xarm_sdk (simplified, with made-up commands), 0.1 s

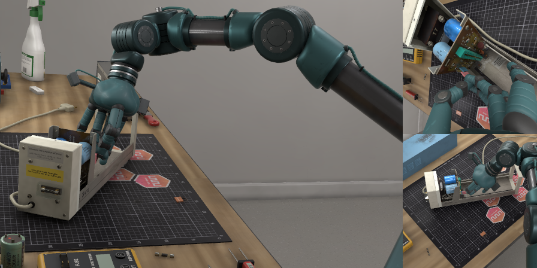R 257 -671 89, 53 10 -84, -52 -74 -42, 0, tips 0 -2 142, 35 77 145, 12 -2 143, -12 3 145, -35 77 145. Camera 1244 1 521, -86 -40 -30, -45 89 11
arm.set_servo_cartesian([257.3, -671.1, 89.4, -153.7, -19.6, -44.6])
arm.set_gripper_position(0)
arm.move_thumb(0.0, -2.2, 142.0)
arm.move_index(34.5, 77.2, 145.3)
arm.move_middle(11.5, -2.0, 143.1)
arm.move_ring(-11.5, 3.4, 145.4)
arm.move_little(-34.5, 77.2, 145.3)

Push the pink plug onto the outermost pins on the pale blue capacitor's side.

arm.set_servo_cartesian([258.1, -673.1, 89.4, -153.6, -19.7, -44.6])
arm.move_thumb(0.0, 1.6, 140.0)
arm.move_index(34.5, 76.8, 145.6)
arm.move_middle(11.5, -1.5, 143.1)
arm.move_ring(-11.5, -2.4, 143.0)
arm.move_little(-34.5, 76.8, 145.6)
